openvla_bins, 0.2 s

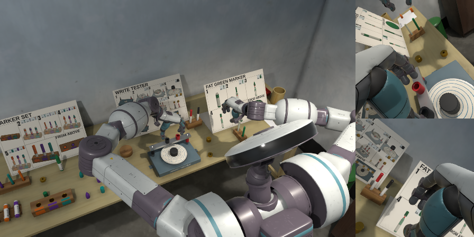R 276 -19 1627, -8 47 88, -40 -82 41, 41, tips 22 27 153, 33 88 155, 9 88 155. L -30 81 1630, -1 74 67, -89 30 -34, 81, tips 21 -7 153, 34 -110 155, 9 -107 155. Base. Camera 1309, 1 -74 -67

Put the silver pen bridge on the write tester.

111 148 117 110 131 125 88 128 128 128 128 127 128 128 128 128 118 112 104 136 118 120 196 128 133 128 128 123 128 128 122 128 128 128 128
